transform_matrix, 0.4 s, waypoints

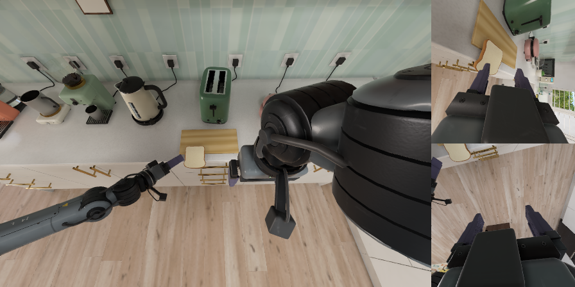R 307 -92 363, 0 0 -100, 0 -100 0, 94. L 455 160 110, 67 -59 -45, -1 -62 78, 56. Camera 225 -1 686, 48 -1 -88, -2 -100 0
right matrix: 1.000 0.000 -0.001 0.307 0.000 -1.000 0.001 -0.092 -0.001 -0.001 -1.000 0.363; gripper: 0.094
left matrix: 0.742 -0.010 0.670 0.455 0.522 -0.619 -0.587 0.160 0.421 0.785 -0.455 0.110; gripper: 0.056

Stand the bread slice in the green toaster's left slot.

right matrix: 1.000 0.000 0.000 0.307 0.000 -1.000 0.000 -0.092 0.000 0.000 -1.000 0.363
left matrix: 0.733 0.035 0.679 0.432 0.658 -0.287 -0.696 0.169 0.171 0.957 -0.233 0.034
